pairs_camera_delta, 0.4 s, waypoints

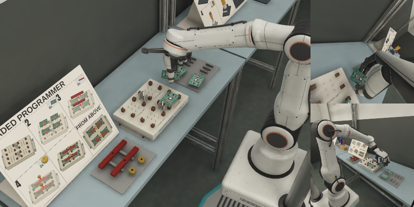R 67 -125 1574, 1 69 72, 8 -72 69, 49, tips 21 30 177, 34 100 178, 9 100 178, -14 58 88, -31 57 79. Base. Camera 1121, 0 -70 -71

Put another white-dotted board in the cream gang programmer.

position x=-37 y=+14 z=-19 rotation rx=+0.1 ry=-20.0 rz=-19.4 grip=-15 thumb thumb_x=+0 thumb_y=+4 thumb_z=-1 index index_x=+0 index_y=-2 index_z=+0 middle middle_x=+0 middle_y=-2 middle_z=-1 ring ring_x=+0 ring_y=+0 ring_z=+0 little little_x=+0 little_y=+0 little_z=+0 | base forward=+0 left=+0 turn_left=+0.0
